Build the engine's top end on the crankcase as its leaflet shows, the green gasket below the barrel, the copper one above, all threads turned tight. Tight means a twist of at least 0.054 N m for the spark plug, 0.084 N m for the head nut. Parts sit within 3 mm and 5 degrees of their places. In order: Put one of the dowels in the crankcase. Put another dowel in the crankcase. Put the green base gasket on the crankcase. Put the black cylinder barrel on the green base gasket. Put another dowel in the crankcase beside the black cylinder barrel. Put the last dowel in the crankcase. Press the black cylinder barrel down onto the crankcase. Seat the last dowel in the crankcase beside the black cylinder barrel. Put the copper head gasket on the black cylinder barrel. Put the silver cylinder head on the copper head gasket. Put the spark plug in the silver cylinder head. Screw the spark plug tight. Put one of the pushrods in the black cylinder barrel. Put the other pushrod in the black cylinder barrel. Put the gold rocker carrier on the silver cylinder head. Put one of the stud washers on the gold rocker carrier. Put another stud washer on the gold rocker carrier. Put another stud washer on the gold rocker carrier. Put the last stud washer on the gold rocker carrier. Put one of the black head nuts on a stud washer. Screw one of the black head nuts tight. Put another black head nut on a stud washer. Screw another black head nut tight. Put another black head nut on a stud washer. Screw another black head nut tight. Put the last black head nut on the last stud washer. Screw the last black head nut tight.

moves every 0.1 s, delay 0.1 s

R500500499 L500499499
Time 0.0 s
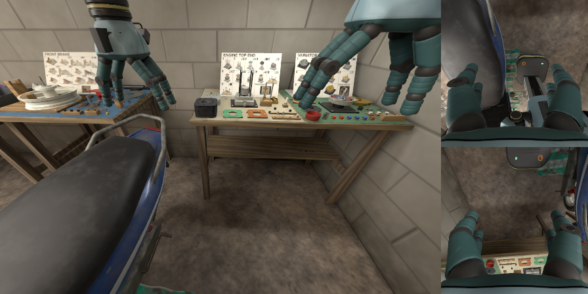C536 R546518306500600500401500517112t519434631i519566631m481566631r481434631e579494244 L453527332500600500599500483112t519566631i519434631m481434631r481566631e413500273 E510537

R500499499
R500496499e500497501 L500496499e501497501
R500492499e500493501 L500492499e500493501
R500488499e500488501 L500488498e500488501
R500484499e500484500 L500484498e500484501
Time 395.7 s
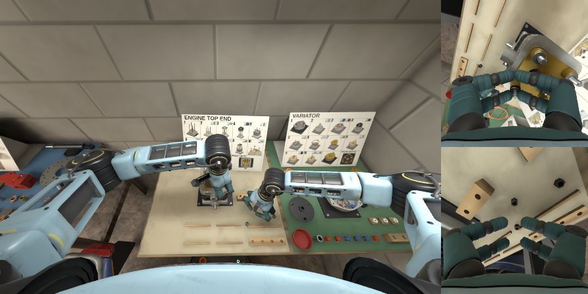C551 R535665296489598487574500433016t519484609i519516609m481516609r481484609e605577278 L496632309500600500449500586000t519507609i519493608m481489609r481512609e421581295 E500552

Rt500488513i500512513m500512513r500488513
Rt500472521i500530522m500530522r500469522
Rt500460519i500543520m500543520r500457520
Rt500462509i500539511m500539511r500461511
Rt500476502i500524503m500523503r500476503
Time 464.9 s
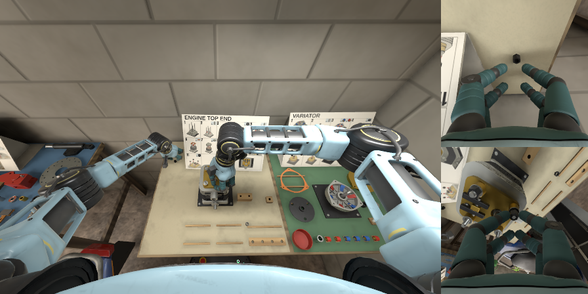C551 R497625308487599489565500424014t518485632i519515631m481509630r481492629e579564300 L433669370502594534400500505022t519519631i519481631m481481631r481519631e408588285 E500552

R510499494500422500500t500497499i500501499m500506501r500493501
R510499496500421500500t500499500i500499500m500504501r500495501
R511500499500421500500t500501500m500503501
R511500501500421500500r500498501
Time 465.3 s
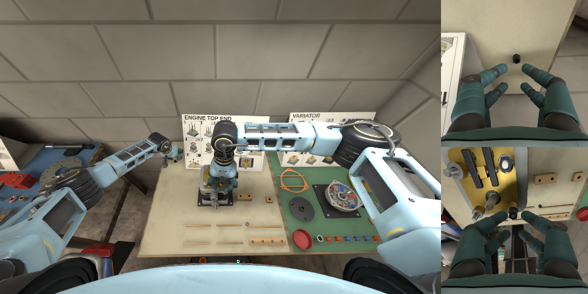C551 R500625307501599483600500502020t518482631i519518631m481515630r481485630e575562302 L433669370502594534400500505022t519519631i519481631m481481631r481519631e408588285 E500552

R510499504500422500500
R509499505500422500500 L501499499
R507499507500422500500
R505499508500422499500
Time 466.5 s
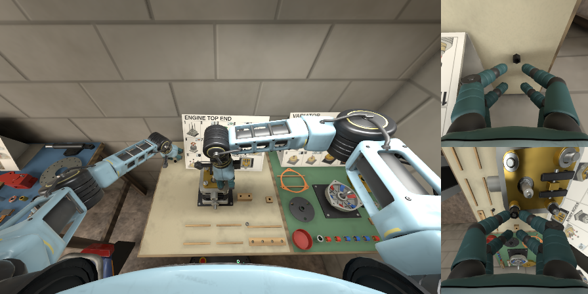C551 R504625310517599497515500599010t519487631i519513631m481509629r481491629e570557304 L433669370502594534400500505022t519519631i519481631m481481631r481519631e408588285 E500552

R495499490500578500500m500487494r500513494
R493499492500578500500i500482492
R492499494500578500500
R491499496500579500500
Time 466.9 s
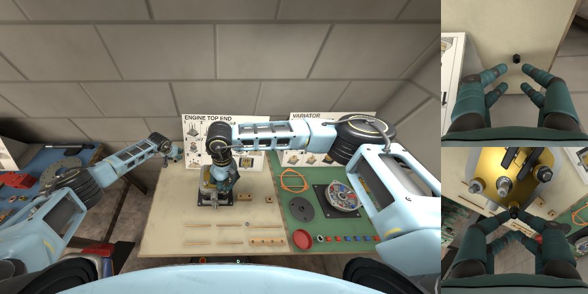C551 R502625307509599485586500551008t519488630i519512630m481506628r481494628e572560303 L433669370502594534400500505022t519519631i519481631m481481631r481519631e408588285 E500552

R490499499500579500500
R490499501500579500500
R492499504500578500500
R493499505500578501500
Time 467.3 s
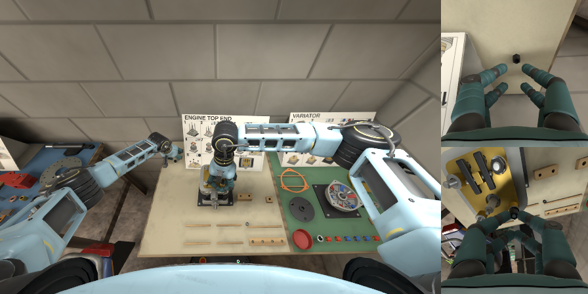C551 R498625307494599484593499464008t519487630i519512630m481506628r481494629e576563301 L433669370502594534400500505022t519519631i519481631m481481631r481519631e408588285 E500552

R495499507500578501500
R497499509500579501500
R499499506500553500500t500506498i500491497m500494497r500506497
R501499500500507500500t501500500i500500499m500500499r500500499
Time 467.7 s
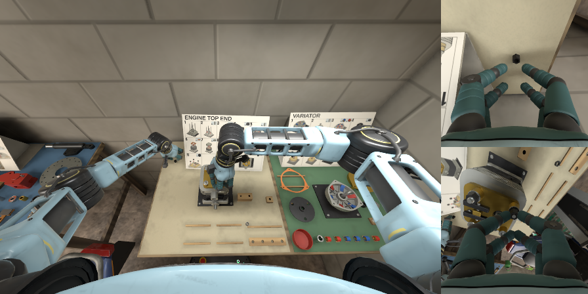C551 R496625310484598494532500405008t519487630i519511630m481506628r481494629e580565300 L434669370502594534400500505022t519519631i519481631m481481631r481519631e408588285 E500552

R504499495500464500500t500498500i500502500m500502500r500498500
R506499492501439500500t500497500i500503500m500503500r500497500
R508499491501429500500
R508500492500427500500
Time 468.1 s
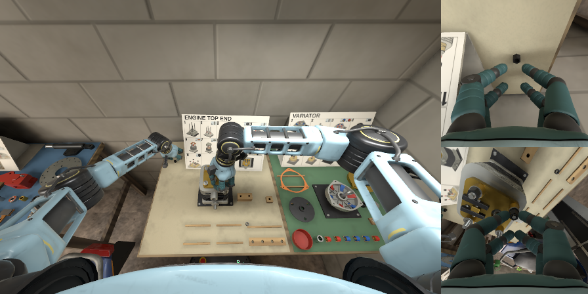C551 R497625308487599489561500421013t519485630i519514631m481508629r481492629e579565300 L433669370502594534400500505022t519519631i519481631m481481631r481519631e408588285 E500552

R509500494500427500500
R510500496500426500500
R510499498500426500500
R511499500500426500500t500501500i500501500m500504501r500496501
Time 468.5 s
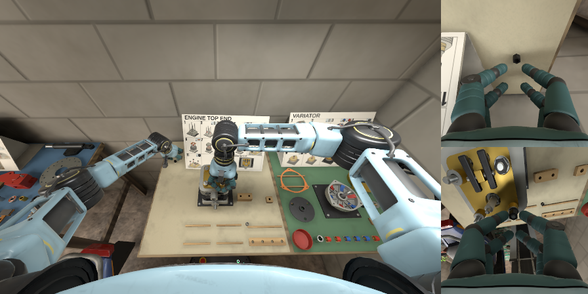C551 R500625307499599483600500493015t519484630i519515631m481509629r481491629e576563301 L433669370502594534400500505022t519519631i519481631m481481631r481519631e408588285 E500552

R510499502500427500500t500500501m500506502r500494502e487489505
R509499504500427500500
R508500505500426500500i500501500
R507499507500426500500m500502501r500498501
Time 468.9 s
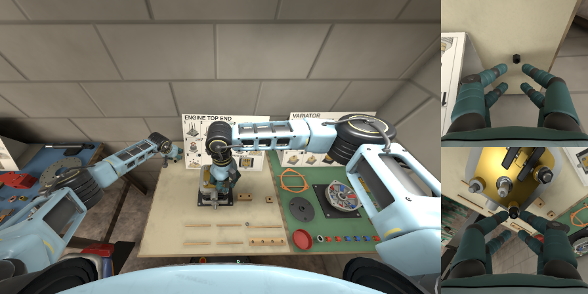C551 R503625308512599488572500569016t519484631i519516631m481514630r481486630e572560303 L433669370502594534400500505022t519519631i519481631m481481631r481519631e408588285 E500552

R505500508500426500500t500506500i500496501m500497501r500503501
R502499509500427500500
R501499507500439499500t500506499i500495500m500496500r500505500
R500499505501461499500t500503499i500496498m500497499r500503499
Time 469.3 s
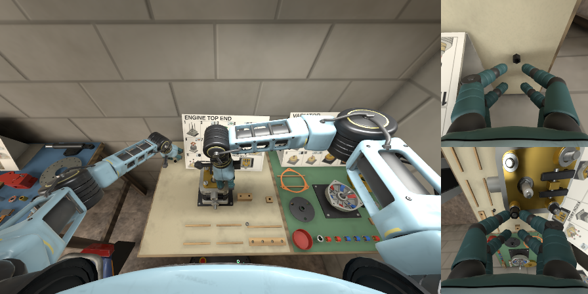C551 R505625311517599500497500600012t519487632i519515632m481512631r481488631e570557304 L433669370502594534400500505022t519519631i519481631m481481631r481519631e408588285 E500552

Rt500507497i500488495m500491496r500509496
R501500500500494500500t500511495i500481491m500485492r500515492
Ri500483492m500487493r500513493
Rt500506497i500490495m500496498r500504498
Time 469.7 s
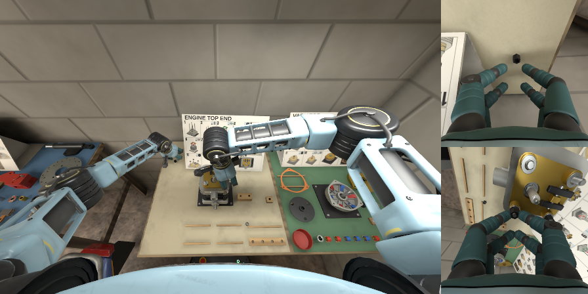C551 R504625312517598505473500596008t519488631i519513631m481506628r481494628e570555304 L433669370502594534400500505022t519519631i519481631m481481631r481519631e408588285 E500552

Rt500505498i500492497m500499500r500501500
R501499498500504500500
R501499495500524500500t500505498
R501499492500546500500r500502499
R500499490500563500500i500490496m500497498r500503498
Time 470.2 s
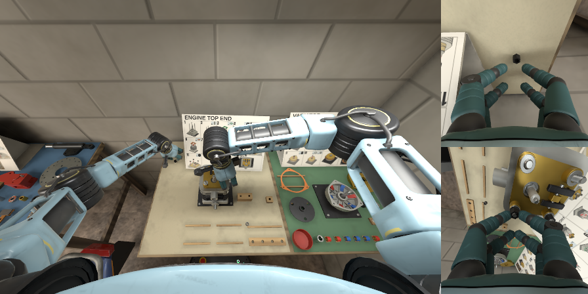C551 R505625312517598503479500598009t519488631i519513631m481507629r481493629e570556304 L433669370502594534400500505022t519519631i519481631m481481631r481519631e408588285 E500552

R499499490500570500500t500507497i500488495m500495497r500505497
R497500490501573500500t500508497i500486494m500493497r500507497
R495499491501573500500t500510496i500485493m500491496r500508496
R493499493500574500500t500511495i500484492m500490495r500510495
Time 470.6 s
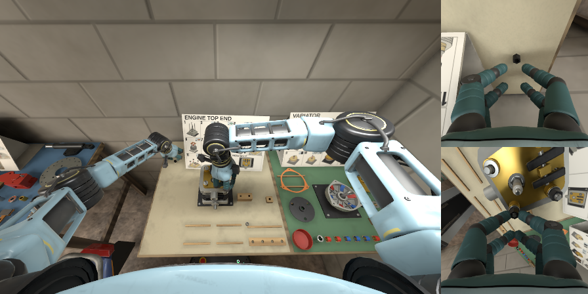C551 R504625309515598491551500586008t519488631i519512631m481506628r481494628e571559303 L433669370502594534400500505022t519519631i519481631m481481631r481519631e408588285 E500552

R492499495500574500500t500512494i500482491m500488494r500512494
R492499497500574500500
R491499499500574500500t500512495e513503496
R492499501500573500500i500483492e512503496
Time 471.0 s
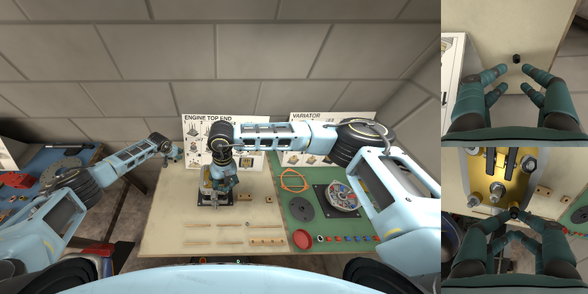C551 R501625307504598483598500519008t519488630i519512630m481506628r481494628e574562302 L433669370502594534400500505022t519519631i519481631m481481631r481519631e408588285 E500552

R493499503500573500500
R493499505501574500500
R495499506501574500500
R496499508501574500500
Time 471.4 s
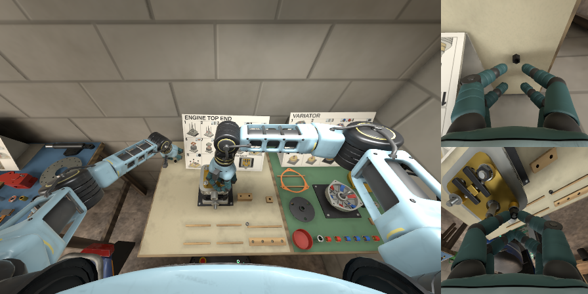C551 R497625307490599486580499440008t518488631i519512630m481506628r481494628e578564301 L434669370502594534400500505022t519519631i519481631m481481631r481519631e408588285 E500552

R499499508500566501500t500509496i500487494m500492496r500508496
R501499502500526501500t500503499i500495498m500497499r500503499
R504499496500479501500t500499500i500501500m500501500r500499500
R506499492501444500500t500497500i500503500m500503500r500497500
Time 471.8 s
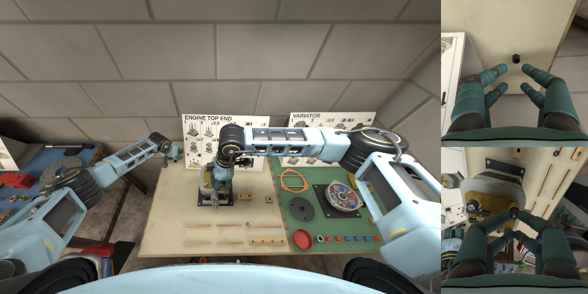C551 R496625310483598496522500402008t518488631i519512630m481506628r481494628e581565299 L434669370502594534400500505022t519519631i519481631m481481631r481519631e408588285 E500552

R507499491501428500500t500497500i500503500m500503500r500497500
R508499492500423500500
R509499493500422500500
R510499495500421500500
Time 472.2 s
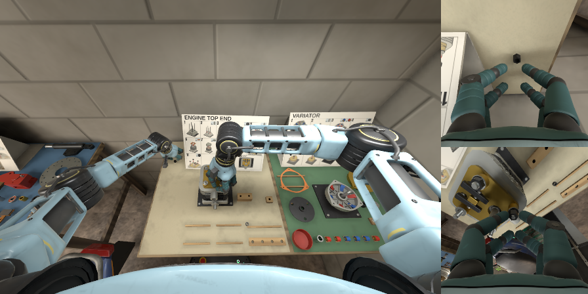C551 R497625308490599486580500439015t518484631i519515631m481509629r481491629e578564300 L433669370502594534400500505022t519519631i519481631m481481631r481519631e408588285 E500552

R511500498500421500500
R512500500500421500500i500501500m500504501r500496501
R511500503500422500500m500506502r500494502
R510499505500422500500
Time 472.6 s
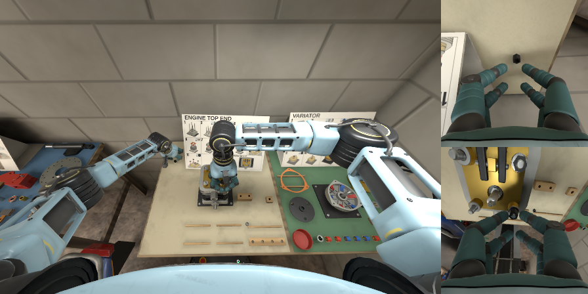C551 R501625307504598483597500525016t518484631i519515631m481510629r481490629e574562302 L433669370502594534400500505022t519519631i519481631m481481631r481519631e408588285 E500552

R508499506500422500500
R506499508500422500500i500501500m500502501r500498501
R504499508500421500500t500505500i500496501m500497501r500503501
R502499509501421500500e496486502
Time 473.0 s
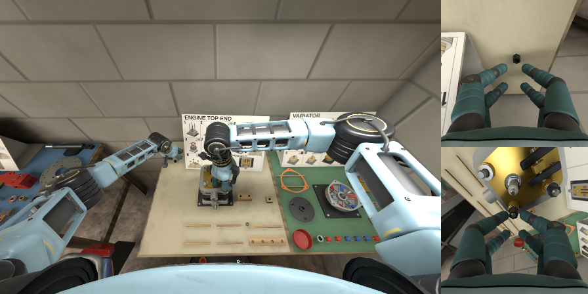C551 R504625309515599493542500591017t518484631i519516631m481515631r481485631e571559303 L433669370502594534400500505022t519519631i519481631m481481631r481519631e408588285 E500552

R500499508501430500500i500496500m500496500r500504500
R501500503500471500500t500501499i500497499m500497499r500503499
R501500496500519500500t500506497i500489495m500491496r500509496
R502500492500555500500t500510495i500483491m500485492r500515492
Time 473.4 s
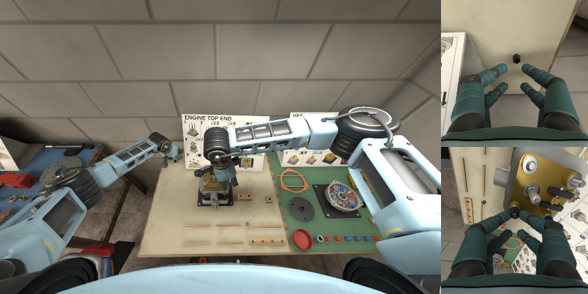C551 R504625312516599506469500595011t518487631i519514632m481512631r481488631e570555304 L433669370502594534400500505022t519519631i519481631m481481631r481519631e408588285 E500552

R500500489500572500500t500511495i500481491m500484492r500516492
R498499489500577500500t500512495
R496499490500578500500
R494499491500579500500
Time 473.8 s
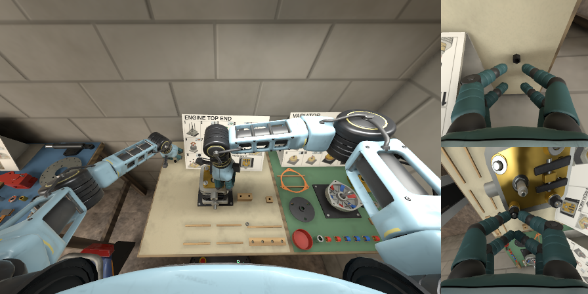C551 R504625309516599494536500593008t518488630i519512630m481506628r481494628e570558303 L433669370502594534400500505022t519519631i519481631m481481631r481519631e408588285 E500552

R492499493500579500500
R491499495500579500500
R491499497500578500500
R491499500500578500500
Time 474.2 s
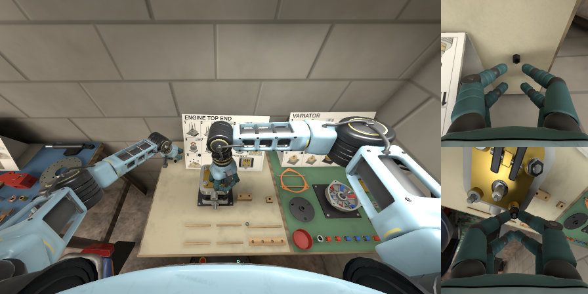C551 R501625307505599484596500530008t518488630i519512630m481506628r481494628e573562302 L433669370502594534400500505022t519519631i519481631m481481631r481519631e408588285 E500552

R492499502500578501500e514504495
R493499505500579501500
R494499507500579501500
R496499508500579500500
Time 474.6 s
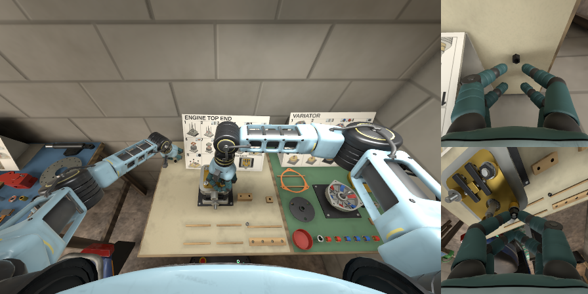C551 R498625307491599486583500445008t518488630i519512630m481506628r481494628e578564301 L434669370502594534400500505022t519519631i519481631m481481631r481519631e408588285 E500552

R498499508500571500500t501509497i500487495m500491496r500509496
R500499503500530500500t500503499i500495498m500497499r500503499
R503499497500484500500t500499500i500501500m500501500r500499500
R505499492500449500500t500497500i500503500m500503500r500497500
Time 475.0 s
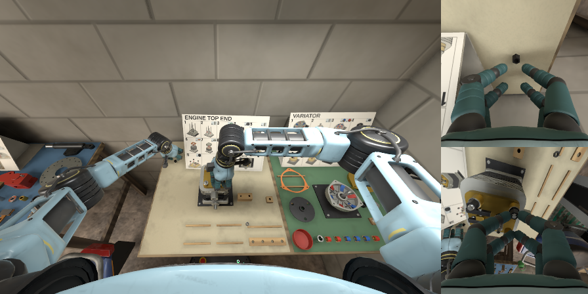C551 R496625310484599496522500403008t518488630i519512631m481506628r481494628e580565299 L434669370502594534400500505022t519519631i519481631m481481631r481519631e408588285 E500552

R507499491500433500500
R508500491500428501500
R509500493500426501500
R510499495500426500500
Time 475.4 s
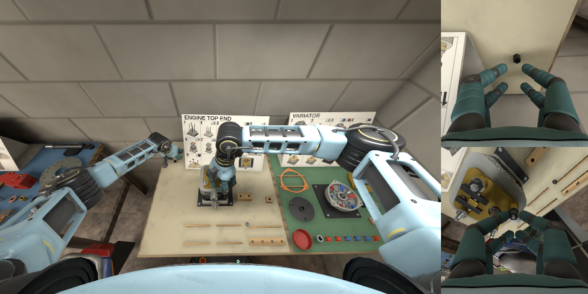C551 R497625308489599487576500435015t518484631i519515631m481509628r481492628e578564300 L433669370502594534400500505022t519519631i519481631m481481631r481519631e408588285 E500552

R510499497500426500500
R510499499500427500500t500500499
R510500501500427500500
R510499503500426500500
